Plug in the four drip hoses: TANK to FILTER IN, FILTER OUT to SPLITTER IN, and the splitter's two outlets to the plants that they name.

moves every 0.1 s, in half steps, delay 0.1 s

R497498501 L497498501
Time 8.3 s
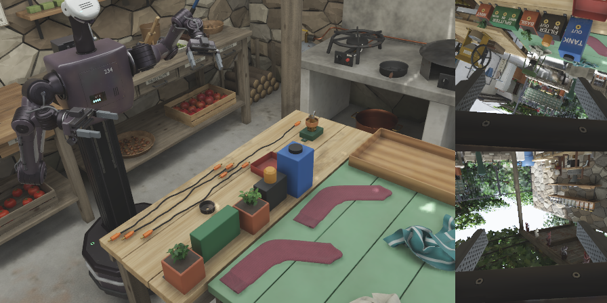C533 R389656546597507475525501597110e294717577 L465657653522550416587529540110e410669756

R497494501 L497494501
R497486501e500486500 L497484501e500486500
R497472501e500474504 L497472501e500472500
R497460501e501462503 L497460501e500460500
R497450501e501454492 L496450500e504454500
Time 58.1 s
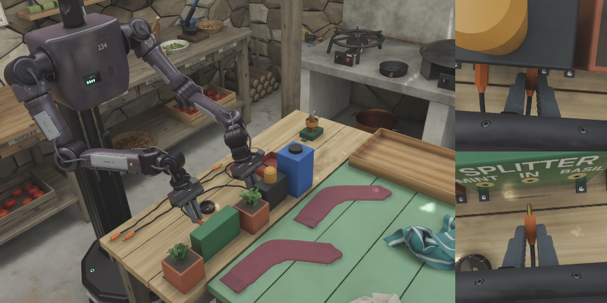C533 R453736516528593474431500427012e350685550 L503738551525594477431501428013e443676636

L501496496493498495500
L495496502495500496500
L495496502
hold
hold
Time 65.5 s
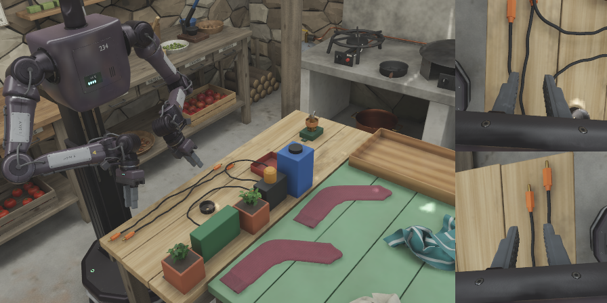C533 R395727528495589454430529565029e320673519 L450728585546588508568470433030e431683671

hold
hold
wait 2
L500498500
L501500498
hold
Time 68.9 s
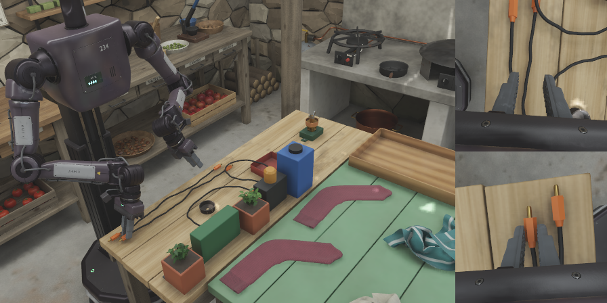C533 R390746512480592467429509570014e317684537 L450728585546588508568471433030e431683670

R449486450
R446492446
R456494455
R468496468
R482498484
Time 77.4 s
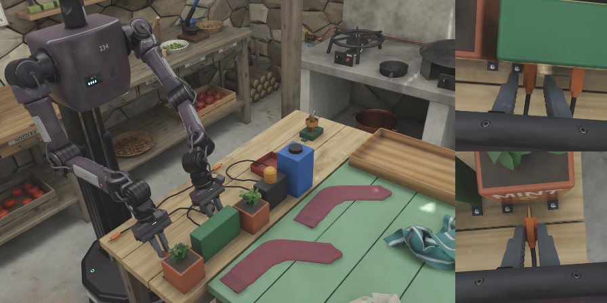C533 R429738482527593474431500427014e342688552 L470738517527593474431500428030e439671617

R516498487
R514496486498500499500 L497496503
R520496482 L495486507
R523494479 L492474510e506500507
R525492475495500496500 L485462516500498500500
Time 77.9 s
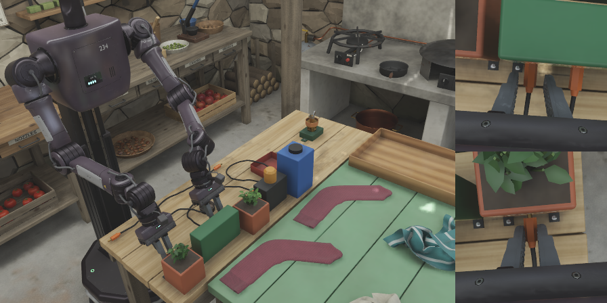C533 R432738478526593475431500428014e347686549 L470736518527593474431500427030e439671618

R527490476 L482452523502494501500
R527490474 L479454532502484501500
R525490475 L478458539500476500500
R515492484 L481464544500470500500
R507494492494500493500 L482468545502468501500
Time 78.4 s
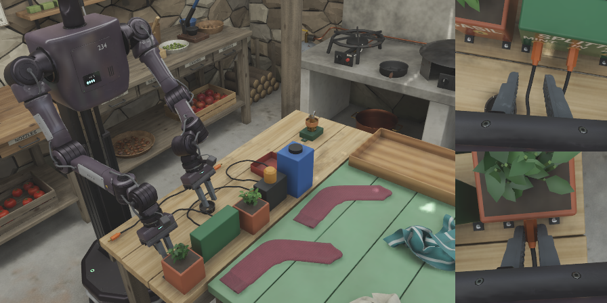C533 R433738478525594476431500428014e349684547 L463724526530592477439500420030e435677623

R499496502 L480470546502468501500
R493498506 L476470544500470500500
R494498509 L478472541500474500500
L483478532500482500500
L490486520500490500500
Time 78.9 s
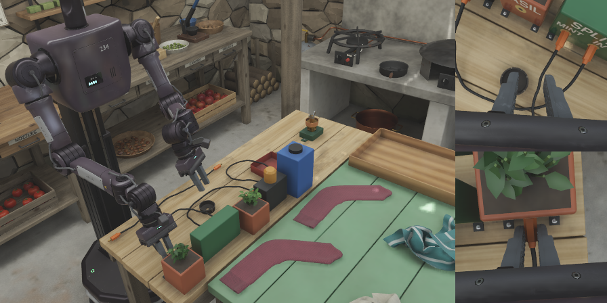C533 R433739478527593474431500428014e346686549 L459716537535593487464500407030e426684629

hold
hold
hold
hold
R493496508
L498498506
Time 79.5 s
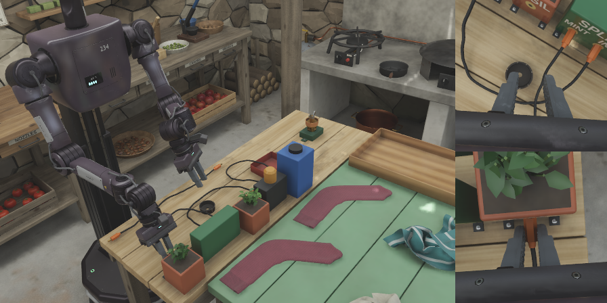C533 R433739478528592473431500428014e346686549 L458715539535593488468500405030e424684630

hold
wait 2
R497496503500500500500
hold
hold
R497496503
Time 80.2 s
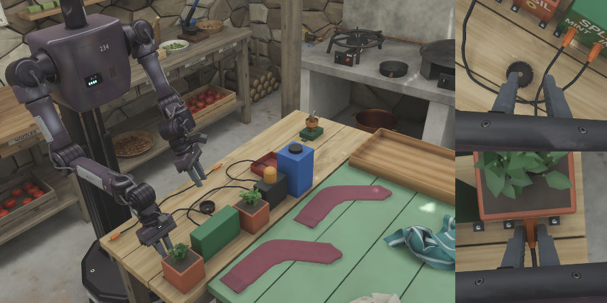C533 R433739478528592474431500428014e346686549 L458714540535593488468500405030e424685630

R499498502
hold
hold
hold
R499498502500500500516
hold
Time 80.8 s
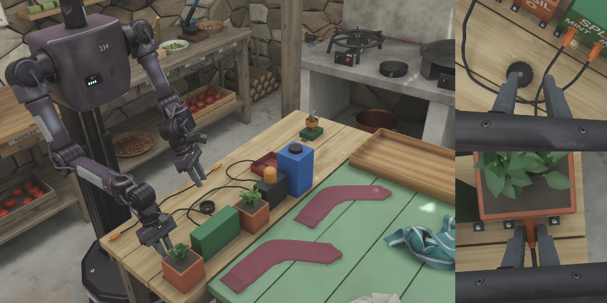C533 R433739478528592474431500428014e346686549 L458715540535593488468500405030e424684630

hold
hold
hold
hold
R496494505 L499498504
R489478511 L499500513498494499500
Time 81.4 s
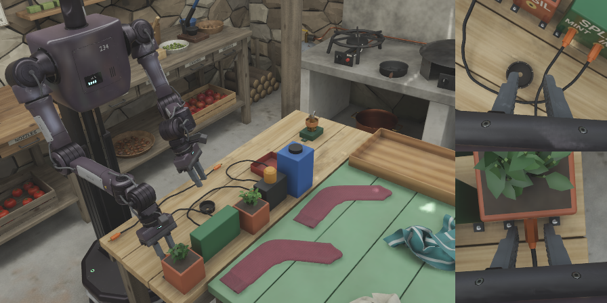C533 R433738478528592474431500428030e346686549 L458714540535593488468500405030e424684630

R479462520502504501500 L501504524496486499500
R471448529504518500500 L505510541494474500500
R465444535510532497500 L508512555491464501500
R463458539514544497500 L509512559491462501500
R465476540516552498500 L510512558491464501500
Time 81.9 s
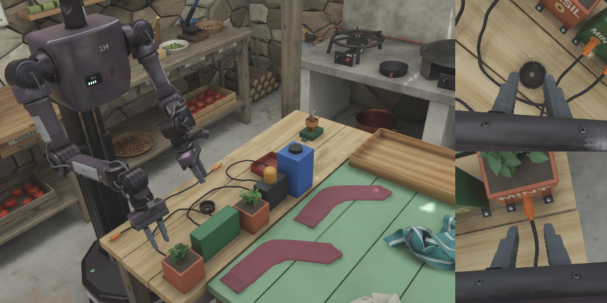C533 R426727485525593474420505441030e342688553 L459717549538592491490495401030e425686637

R468484537516556498500 L509514553492464499500
R466488538517558496500 L507514554492464499500
R459490544513558494500 L504514560492464499500
R452492552509556495500 L500514566490462498500
R440498560500556496500 L490514575491460496500
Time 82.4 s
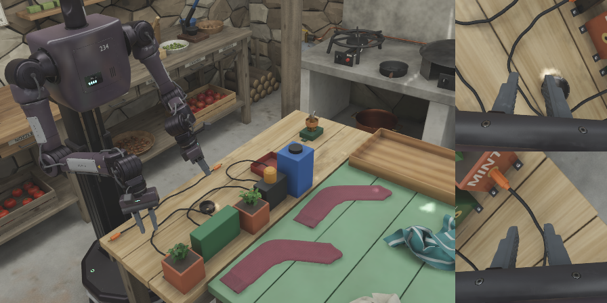C533 R416723496515596477401514492030e334690552 L462721565540592497525486404030e425688651

R430504569491558494500 L485514582491460494500
R422510577488558493500 L481514585491458494500
R422512579485556494500 L481514587491458494500e499484573
R421512576485554494500 L481516587491460494500
R423512571487552495500 L482514583491462494500
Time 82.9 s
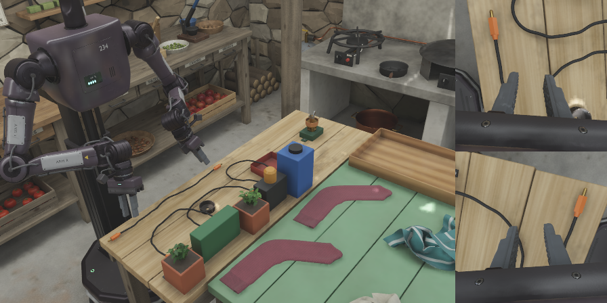C533 R396725516504592462412522542030e310682534 L457725588544590506558476422030e426685672

R435510560489544496500 L484512569493466495500
R452506546491534496500 L488508553495474496500
R473502524494520498500 L493504529
R493498508 L496502509500496500500
hold
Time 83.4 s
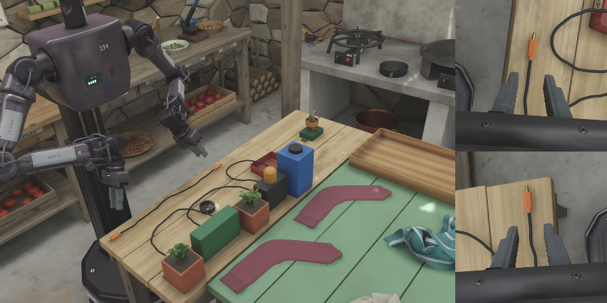C533 R383727528494589454430529565030e309668516 L454728602545589511573470439030e428678686

hold
hold
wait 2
L500500500
hold
hold
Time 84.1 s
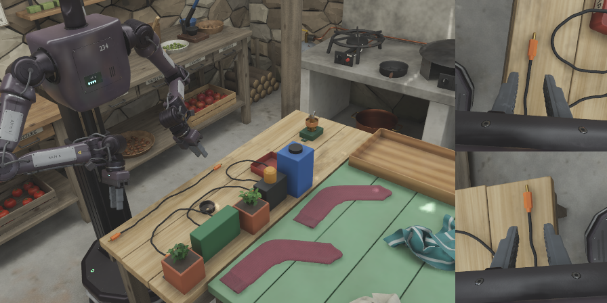C533 R383727528494589454430529565030e310668516 L454728602545589512574471439030e428678685

hold
R497516486503500503500 L514514508503504503500
R495536468508500507500 L529534514506508507500
R493556457512500513500 L538552519512508513500
R491566451515500517500 L544562519514508519500
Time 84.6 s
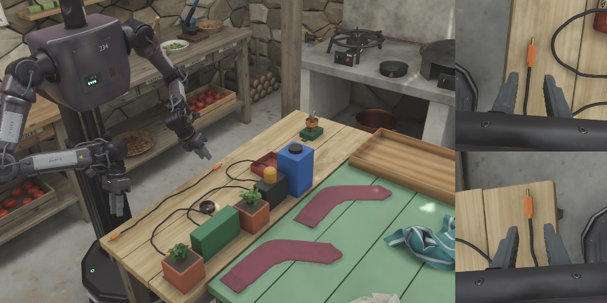C533 R383733523491590458429523566030e308671520 L459733603542590513572476435030e425679686

R490562460513502516500 L536560517513504516500
R491550475510500513500 L523550511511502511500
R493534486506500507500 L513534505506500507500
R492522493 L506520507
L502508505
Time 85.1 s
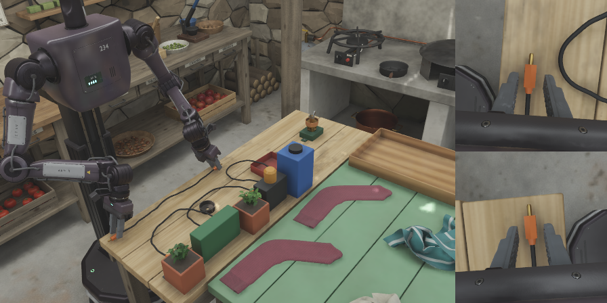C533 R381747515480592468428508568030e308682536 L467747606531593522573491432030e419685679

R497502501
L498498499
R500500500500500500470 L498498499500500500470
hold
hold
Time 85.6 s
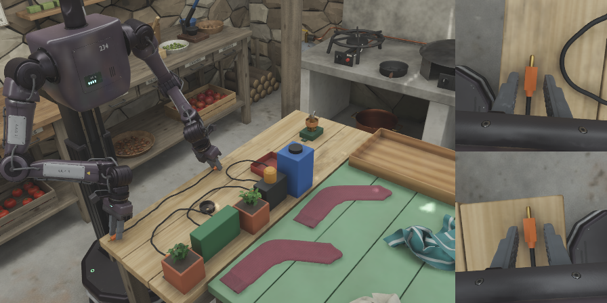C533 R381748515480592467427508568030e308683537 L467747607531593521573491432030e419684679

hold
hold
hold
hold
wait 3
R502482507495500496500 L493482497496500494500
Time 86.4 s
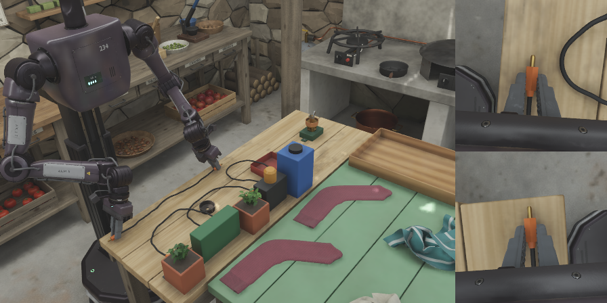C533 R381748515480592467427509568012e308683537 L467747607531592521573491432013e419684679

R507464514491498490500 L486464492491502490500
R514444519488494487500 L482446486488506487500
R521432519486490486500 L481432477488512487500
R536430506492474493500 L495430459493526491500
R556436490498458499500 L511436440499542497500
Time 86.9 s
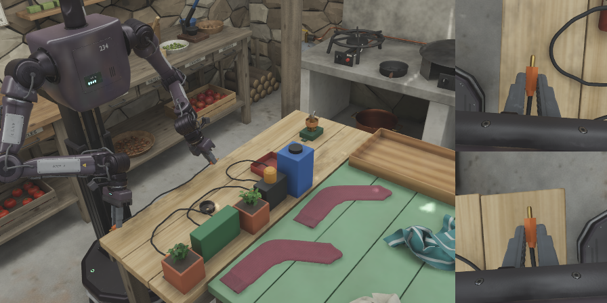C533 R384737518490590458426521564012e307676526 L463736603541591512568479430013e423680685

R566444481502450505500 L523442432506550502500
R567450477503446508500 L525448430507552503500e469538425
R565454476503446508500 L525454430507554503500e471534415
R567458477503448508500 L523458430509554504500e481526413
R568472480501448509500 L520472426510554502500e496516417
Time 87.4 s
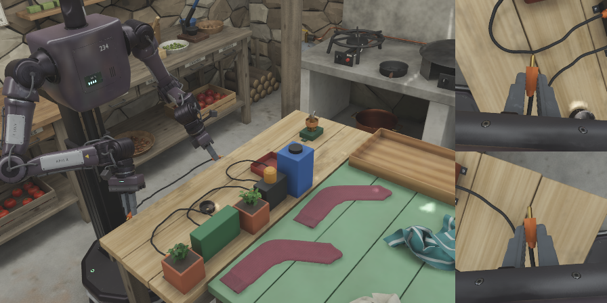C533 R401722513506591459404517524012e312679529 L469721585542591496529482406013e419687670

R571488483498446510500 L519486424509554499500
R577500485496446509500 L518498421509554499500
R578506488497446507500 L516506420509554499500
R575508489497446507500 L512508421508554497500
R575512489497446507500 L512510421508552497500
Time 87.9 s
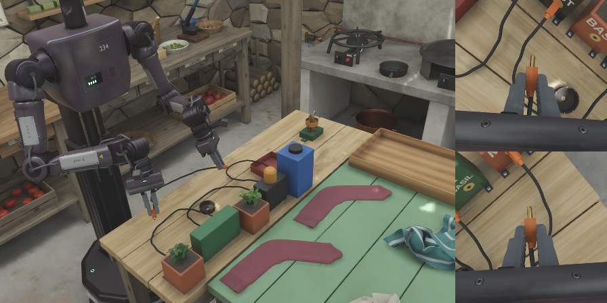C533 R422719507517592465404507474012e327687542 L475718563536592485479492403013e421689649

R573520488497448507500 L513520423508552497500
R569532489497450507500 L510532425507550498500
R552552493496460505500 L509550444504538500500
R533564498497474501500 L505564465501526498500
R515560500498486499500 L501560486498516499500
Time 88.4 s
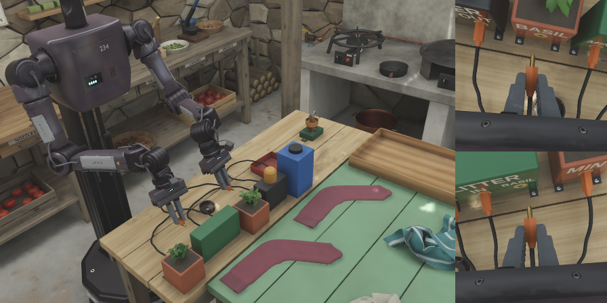C533 R441728504524593472426500433012e343687550 L478727542529593476437500422013e433683637

R506544500501492498500 L500544496498508499500
R503522499 L500524500
R500506500500498500500
L499500502500500500500
Le507494492
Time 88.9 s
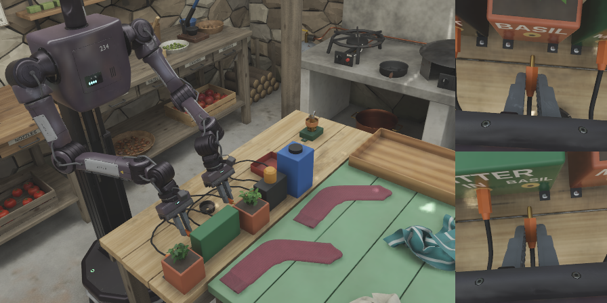C533 R444738504527593475431500427012e345687553 L479737540527592474431500428013e438680638

L497498501
hold
hold
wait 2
L496498499
hold
